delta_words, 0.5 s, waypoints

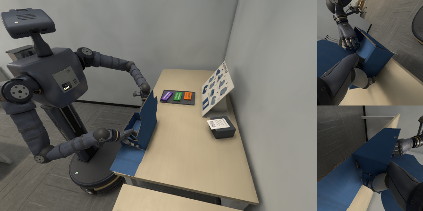R -162 691 515, 74 61 -30, 25 17 95, 5, tips 16 35 125, 26 56 125, 4 53 124, -12 54 120, -27 56 108. L -115 697 730, 32 94 -10, 41 -4 91, 14, tips 15 -31 124, 21 -65 126, 4 -53 125, -13 -56 121, -27 -55 110. Base. Camera 721, -4 62 79, 100 6 0

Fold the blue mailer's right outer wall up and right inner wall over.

R left 31 up 72 near 33 tipaway 14 cw 10 tipleft 9 open 37t499483499i496519501m500522501r499521501l500520501 L left 1 away 1 tipaway 1 tipleft 1 close 14t503467486i500518493m501511493r500502500l500499500 B500500500
